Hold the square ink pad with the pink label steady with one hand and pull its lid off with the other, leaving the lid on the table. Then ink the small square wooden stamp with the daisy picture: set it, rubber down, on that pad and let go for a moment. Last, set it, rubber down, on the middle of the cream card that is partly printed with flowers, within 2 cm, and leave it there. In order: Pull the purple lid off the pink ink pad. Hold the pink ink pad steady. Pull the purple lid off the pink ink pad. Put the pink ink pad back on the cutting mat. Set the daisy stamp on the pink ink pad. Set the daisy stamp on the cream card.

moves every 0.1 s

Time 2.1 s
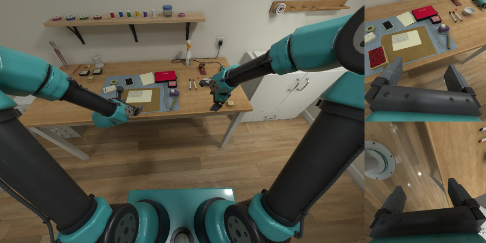C554 R541631376480595523508479597094 L431635373518552584593518469094

L500500500500500500496
L502502505
L506504512499499500500
L511508522498497499500
L516511532497496498500
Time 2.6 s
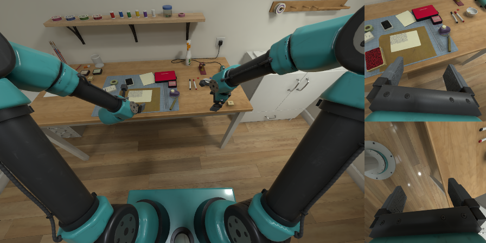C554 R541631376480595523508479597094 L434637380516553583594516471090

L520514541496495498500
L522515545496494498500
L523516546496494498500
L523516545496495498500
L523516546496495498500
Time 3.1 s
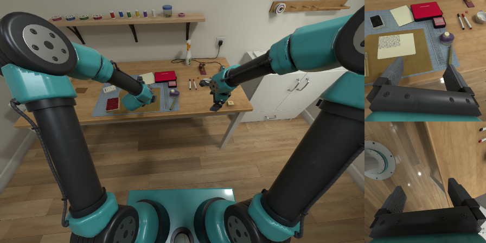C554 R541631376480595523508479597094 L446646405510559580597511480090

L523516546496494498500
L523516545496494499500
L522515544496495499500
L521514543496495498500
L520513541496495498500
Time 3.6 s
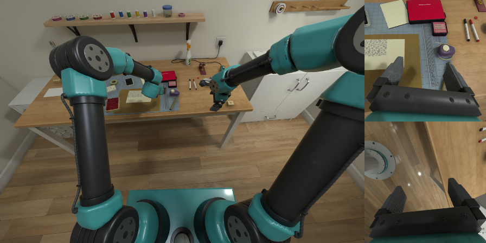C554 R541631376480595523508479597094 L458655430503565576599507490090

L519513539497496498500
L519513539497496498500
L518514539497495498500
L519515543497495498500
L520515544496495498500
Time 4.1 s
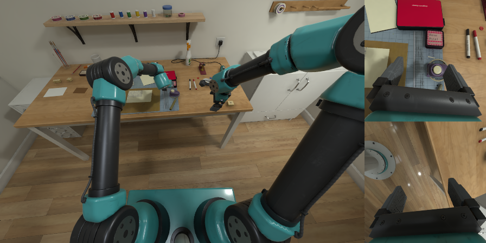C554 R541631376480595523508479597094 L468662450499569573600504498090

L521515544496495498500
L520515543497495498500
L517514536497496498500
L514511529498497499500
L510508521499497499500
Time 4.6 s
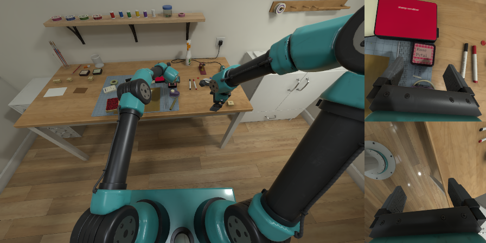C554 R541631376480595523508479597094 L479669472495574567600500506090

L506506513499498499500
L502503506
L500501502
hold
hold
hold
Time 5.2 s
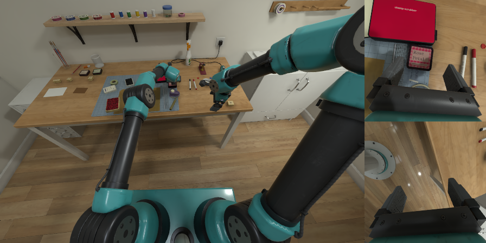C554 R541631376480595522508479597094 L480670474495574567600500508090

L496506503
L492513507
L491521508500499500500
L493522508
L497519505
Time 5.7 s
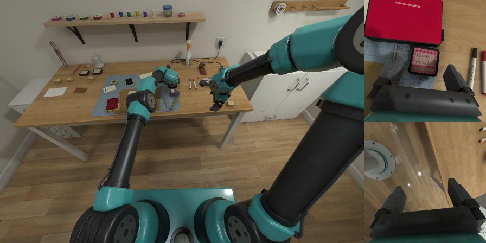C554 R541631376480595522508479597094 L477677477494574567600500509090

L499512503
L500506502
hold
hold
hold
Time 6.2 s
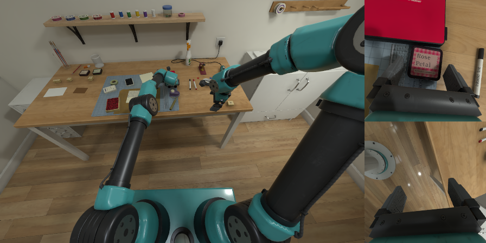C554 R541631376480595522508479597094 L476682478494574567600500509090

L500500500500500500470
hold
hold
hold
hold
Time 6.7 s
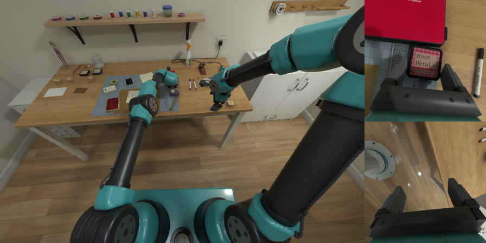C554 R541631376480595522508479597094 L476682478494574567600500509075

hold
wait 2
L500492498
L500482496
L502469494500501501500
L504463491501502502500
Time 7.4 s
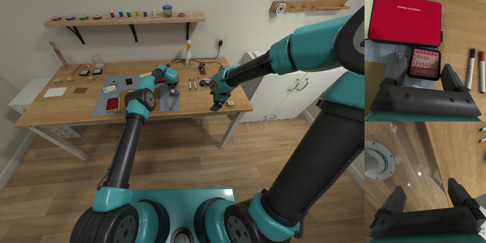C554 R541631376480595522508479597094 L477672476494574567600501508076

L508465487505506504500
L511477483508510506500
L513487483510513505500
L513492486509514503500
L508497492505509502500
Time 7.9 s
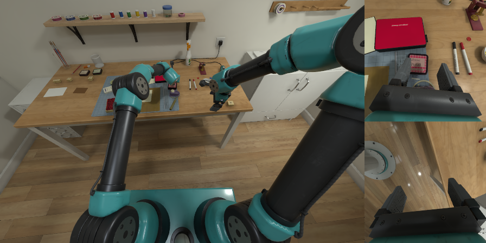C554 R541631376480595522508479597094 L483662469504562578599509488060

hold
hold
hold
L498504502498499499530
L496508506495498499500
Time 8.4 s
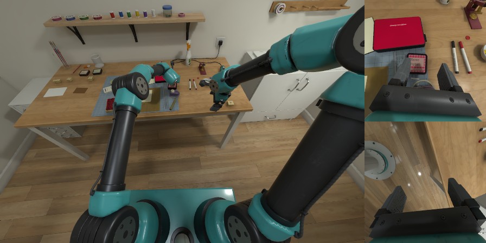C554 R541631376480595522508479597094 L483663469504563578599509488061

L491515510490497498500
L489519513487496497500
L489524514487496496500
L491526513489496496500
L494525509493497498500
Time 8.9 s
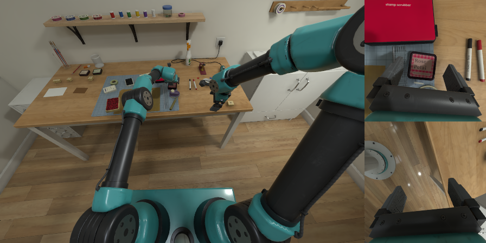C554 R541631376480595523508479597094 L477674475503578562600501494090

L498522505497499499500
L500518502
L500512501
L500505501
hold
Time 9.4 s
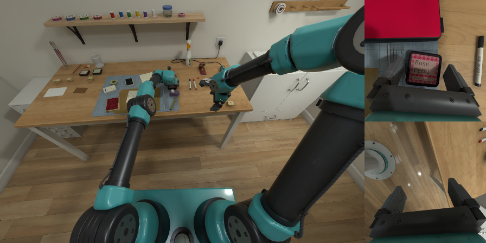C554 R541631376480595522508479597094 L477682477503580560600500495090

hold
L500500500
L500500500500500500470
hold
hold
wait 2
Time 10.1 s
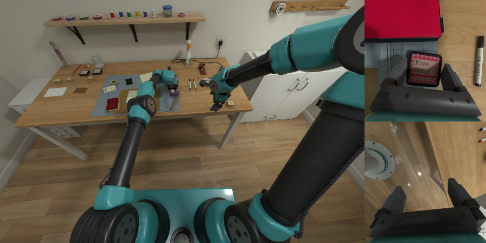C554 R541631376480595522508479597094 L477682477503580560600500495075

hold
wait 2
L500492498
L500483497
L501471494500501501500
L502465491501501502500
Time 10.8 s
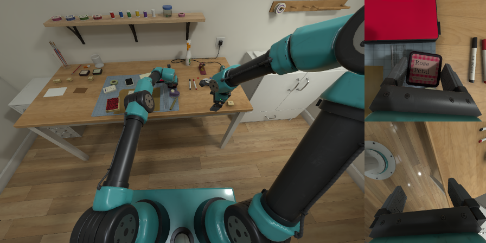C554 R541631376480595522508479597094 L477676475503580560600501494075

L505465488505502504500
L509477486508505506500
L512485486510507506500
L513491487511509505500
L514496488511511504500
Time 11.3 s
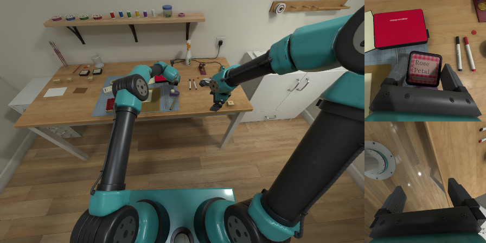C554 R541631376480595522508479597094 L482663468503569572598512485075

L515498488510512503500
L515498488509513501500
L515498487509514499500
L515499487508516498500
L516500486506517498500
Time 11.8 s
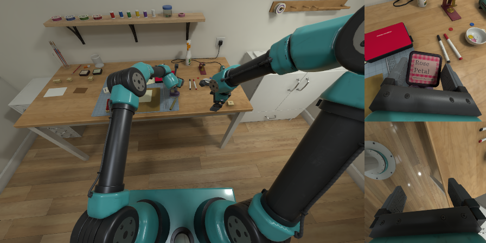C554 R541631376480595522508479597094 L491662462523556580591517462075

L515499486505517498500
L516499486504518497500
L515501486502518497500
R500501501500500500496 L516500485501519498500
R499504506500499502500 L515500485500519499500
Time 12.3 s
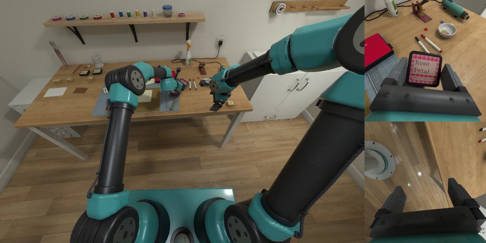C554 R541631376480595522508479597090 L499662454551548571575516436075

R498508512499499505500 L515500486499519500500
R497515521498498509500 L514501486498518501500
R496521530497497512500 L514501486497517501500
R495525536497497514500 L513502486496517502500
R495527539497497515500 L513502485495517504500
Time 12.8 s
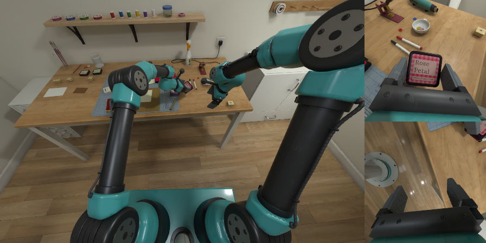C554 R539641389462591517508484598090 L507662446571552548548514414075

R495526538497496515500 L512501486494517506500
R495527539497496516500 L511502486494516507500
R495526539497496516500 L510503486494515508500
R496527539496496516500 L511505486493514510500
R495526539496497516500 L510508487493513512500
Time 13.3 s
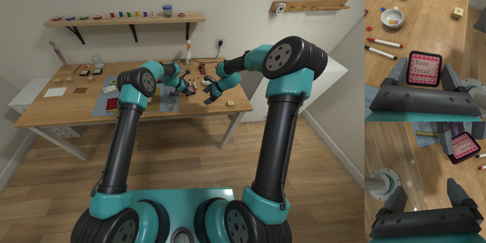C554 R537653408439579509504492600090 L512663439573565522522508403075

R495526539497497516500 L509511488494512512500
R496525537498497515500 L508517489495510511500
R497523533497497513500 L506524491495507510500
R497519528497497511500 L504528495497504506500
R498515521498498509500 L501528499
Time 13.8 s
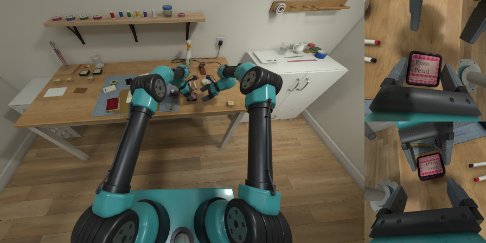C554 R534667429419558499499499600090 L517674433560580501503500400075

R498510514499499506500 L499521500
R499506509500500504500 L500513500
R500502504 L500506500
R500502501
hold
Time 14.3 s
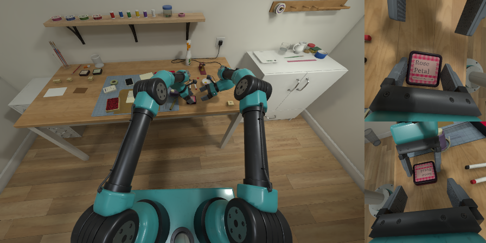C554 R534671434415553498498500600090 L516681433560580501503500400075

R500500500
hold
L500502500
L500504500
L500505500
L500505500
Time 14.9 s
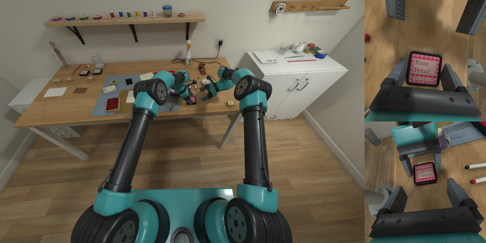C554 R534671434415553498498500600090 L516682433560580501503500400075

L500505500
L500500500
hold
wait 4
L501500500500500500510
hold
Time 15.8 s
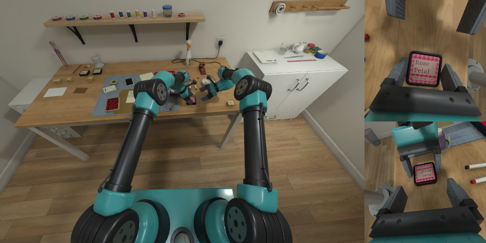C554 R534671434415553498498500600090 L516683433560580501503500400076

hold
hold
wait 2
R494504500 L497501500501500499500
R488508499 L494502500501499497500
R480513499500499500500 L492503501500499495500
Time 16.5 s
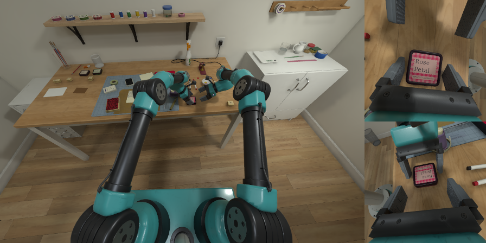C554 R531672434415553498498500600090 L515683433562578502503500400085

R476516499 L492503501500499494500
R477516499500499500500 L494504501
R483513499 L497504500500500498500
R489510499
R492507500
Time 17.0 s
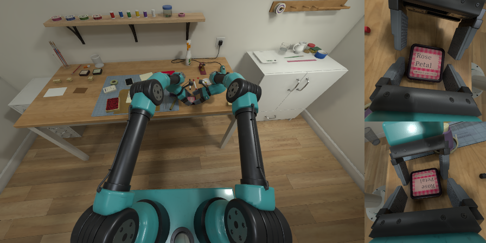C554 R521680433415553497496500600090 L513685433567574503504500400085

hold
R499501500
R500500500500500500470 L500500500500500500475
R500500500
hold
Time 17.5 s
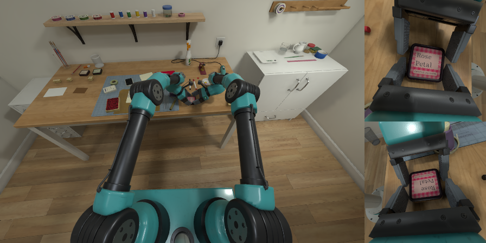C554 R520681433415553497496500600083 L513685433567574503504500400079

hold
hold
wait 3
R500498500 L500501500
R500497500 L500502500
R500495500 L500503500
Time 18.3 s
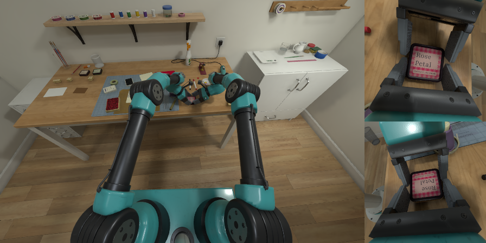C554 R520680433415553497497500600075 L513685434567574503504500400075

R500494500 L500504500
R500493500 L500506500
R500492500
hold
hold
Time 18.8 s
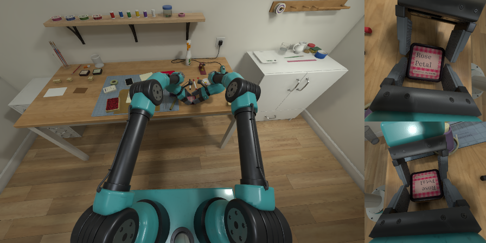C554 R520679433416554497497500600075 L513685434568573503504500400075

hold
hold
L501505500500500502509
L501504500
L501502500500499501509
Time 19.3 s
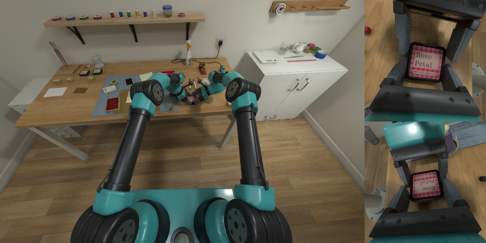C554 R520679433416554497497500600075 L513685434567575503503500400076

L500501499
L500501500500500500500
hold
hold
R500497500
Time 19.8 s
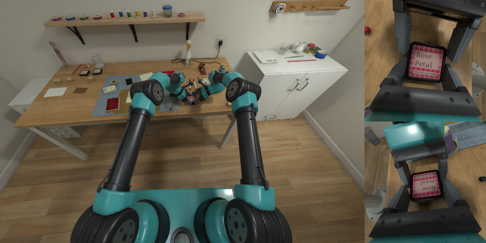C554 R520678433415553497496500600075 L513685434566575503504500400076

R500495500
R500494500 L500501500
R501493500
R502493500
R503492500
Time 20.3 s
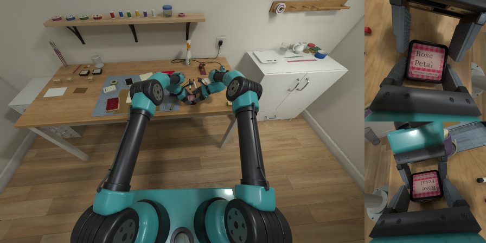C554 R520676433416554497496500600075 L513685434567575503504500400076

R509492500
R515492500 L500502500500500500510
R524493501 L499502500500500500509
R530495502 L499501500
R532497501 L505499499500500498500
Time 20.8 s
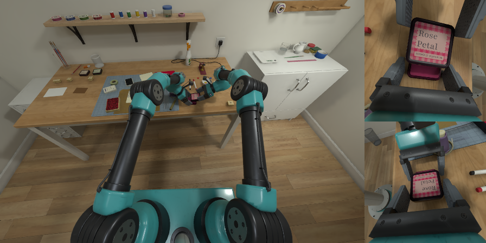C554 R529672433415553497496500600075 L513685434567574503504501400085

R532498501 L511498500500500496500
R528499501 L513499501500500495500
R523500501 L511501500500500496500
R513500501
R507500500 L503501500
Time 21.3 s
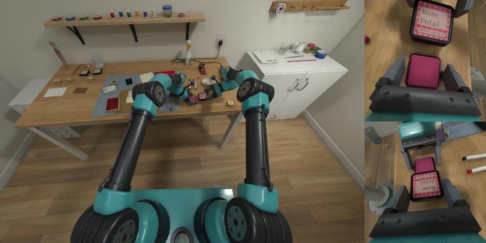C554 R543671434415553497497500600075 L518685434571570503504500400085

hold
R501500500
hold
hold
L500500501500500499475
hold
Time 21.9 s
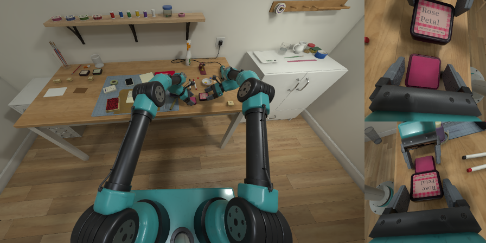C554 R544671434415553497496500600075 L518685434572570503504500400084

L500500500
hold
hold
hold
L500499500
L499492500
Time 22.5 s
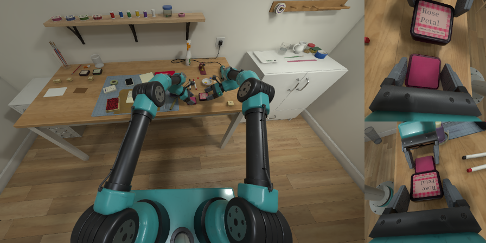C554 R543671434415553497496500600075 L518684434572570503504500400075

L498483500
L496471501502501501500
L494465501504503502500
L493470503507507504500
R501501500 L494483504511510506500
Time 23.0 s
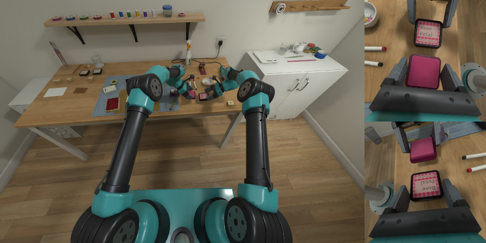C554 R543671434415553497496500600075 L515670435569572504496509400075

R503504502 L494491505513511506500
R506508504 L493493506513511506500
R507514504 L494495506513512507500
R506518504 L495496506513512507500
R504517503 L495497506513512507500
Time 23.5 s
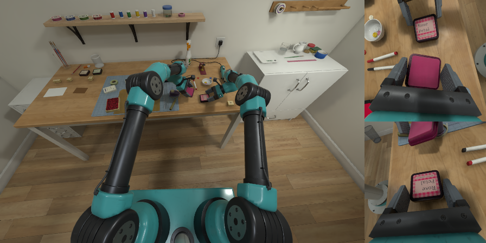C554 R546678436415553497496500600075 L512667438561579508472531409075

R502514501 L495498506512512507500
R500510500 L495498506512512507500
R500508500500500500513 L494499506512513507500
L494499505511513507500
L495499506511513508500
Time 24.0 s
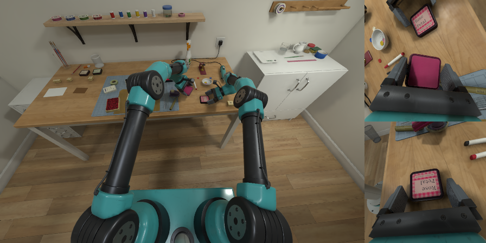C554 R547682436415552497496500600088 L509666441552584512447543427075

L495499506511513508500
R500499500 L495500506511513508500
R502492500 L494500506511513507500
R504483500 L495500506510513507500
R509471499 L495500506510513508500
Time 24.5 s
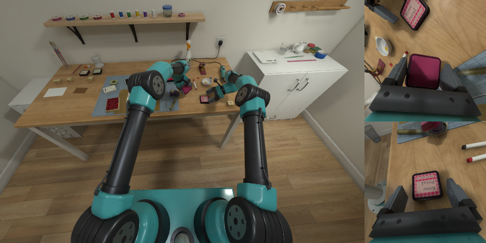C554 R548677436415553497496500600088 L506666444543588517425546453075

R515464495500500499500 L495500506510514508500
R525466487500500498500 L495500505509514508500
R532473478500500497500 L495501506509514508500
R538478471500500496500 L495500506509514508500
R540482469500500496500 L495500506509514509500
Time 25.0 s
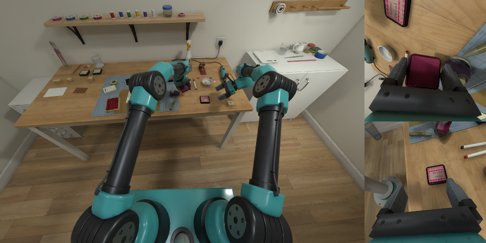C554 R564661425418557498497499600088 L503666448535591522409539483075

R541484468500499496500 L495500506509514509500
R540484468500499495500 L495500506508514508500
R540483468500500495500 L494500506508514508500
R541484469500500495500 L495500506508514509500
R541484468500499495500 L495500506507515509500
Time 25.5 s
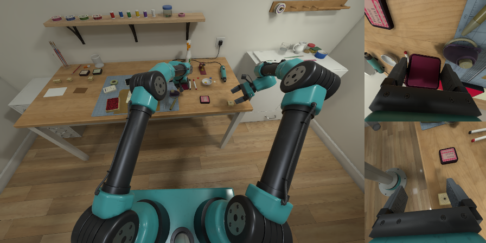C554 R586653408423564498497499600088 L500666451527592528404523514075

R541483468499499495500 L495500505507515509500
R539484469499500496500 L495500506507515509500
R537485471500500496500 L495499506507515509500
R532487476500500496500 L495500506507514509500
R524490481500499497500 L495500506507514509500
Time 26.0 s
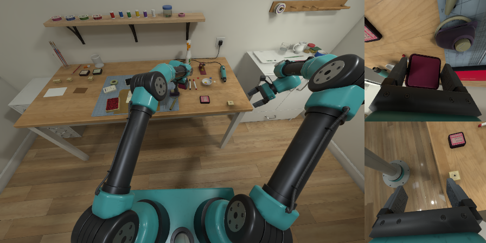C554 R606644393428570498497499600088 L497666454519592533410504543075

R516494487 L495500506506515510500
R511496492500500499500 L495500506506514509500
R505498496 L497500503504508505500
L499500501
hold
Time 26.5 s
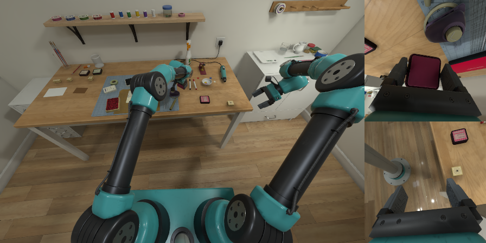C554 R610643390429570498496499600088 L496666456515592537418491557075

hold
L498499502502507504500
L496499505504513509500
L495500506505515510500
L495500506505515510500
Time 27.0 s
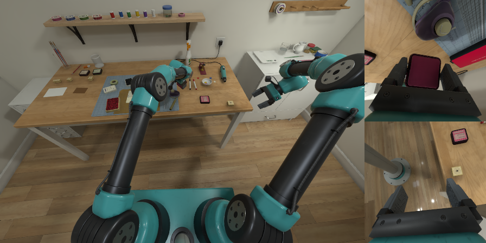C554 R609643390429570498496499600088 L494666458511591539432479570075

L495500506505514510500
L495500506505515510500
L495499506505515510500
L495499506505515510500
L495500506505514510500
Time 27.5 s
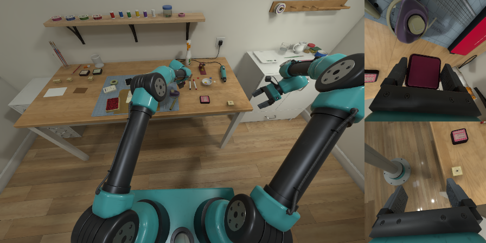C554 R609643390429570498496499600088 L491665461506589545460461583075

L495500506504515510500
L495500506504515510500
L495500506504514510500
L495500506504514511500
L495499506504515511500
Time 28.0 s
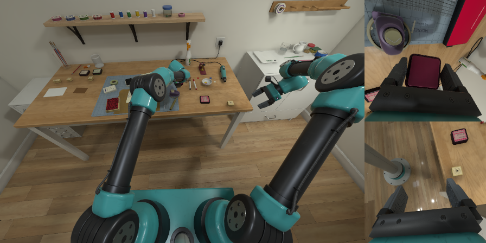C554 R609643390429570498496499600088 L489665464501586550493450586075

L495500506503515511500
L495500506503514511500
L496500506504514511500
L496499506504514511500
L496499506503515511500
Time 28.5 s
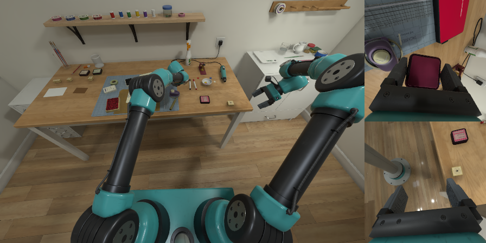C554 R609643390429570498496499600088 L486665467498584555524447581075

L495500506503515511500
L495500506503514511500
L495500506503514512500
L495500506503514512500
L495500506502514512500
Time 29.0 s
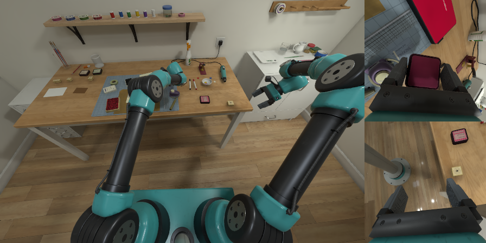C554 R609643390429570498496499600088 L483665471496580560559454566075

L496500506502514512500
L496500506503514512500
L495501506503514512500
L495501506502513512500
L496502507502513512500
